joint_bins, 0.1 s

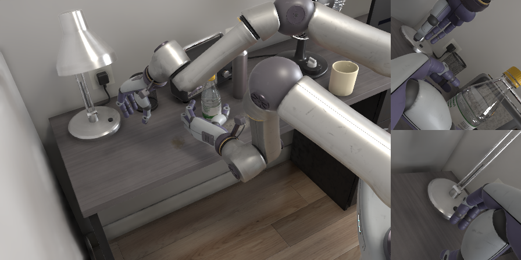R joints -16 63 70 -77 34 85, 757 -78 95, 8 1 -100, 97 -24 8, 44, tips 16 21 137, 25 82 138, 5 82 138, -15 82 134. L joints -27 71 111 -13 -76 72, 564 -167 97, 18 -98 -6, -98 -18 0, 80, tips 17 -3 137, 27 -99 138, 6 -99 138, -16 -100 134. Camera 273 655 745, 29 -71 -64, -94 -33 -7

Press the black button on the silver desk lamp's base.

128 128 128 128 128 128 107 128 128 128 128 128 128 128 128 128 128 128 128 132 125 140 127 119 125 194 128 128 128 128 128 128 128 128 128 128 128 128
